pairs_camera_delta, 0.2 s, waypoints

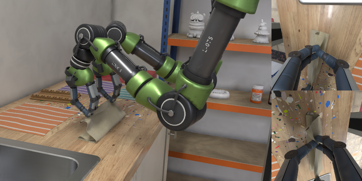R -88 26 1144, 21 96 18, 93 -14 -33, 0, tips 0 -7 145, 12 4 147, -12 4 147. L -150 66 994, 21 96 19, -93 14 33, 0, tips 0 7 145, 12 -1 146, -12 -3 147. Base. Camera 1330, 5 -96 -27

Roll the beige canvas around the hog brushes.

R: position x=-10 y=+5 z=+5 rotation rx=-0.7 ry=+0.6 rz=-2.4 thumb thumb_x=+0 thumb_y=+19 thumb_z=-11 index index_x=+0 index_y=-15 index_z=-8 middle middle_x=+0 middle_y=-16 middle_z=-8 | L: position x=-11 y=+5 z=+5 rotation rx=-0.7 ry=+0.6 rz=-2.4 thumb thumb_x=+0 thumb_y=-18 thumb_z=-10 index index_x=+0 index_y=+12 index_z=-6 middle middle_x=+0 middle_y=+15 middle_z=-8
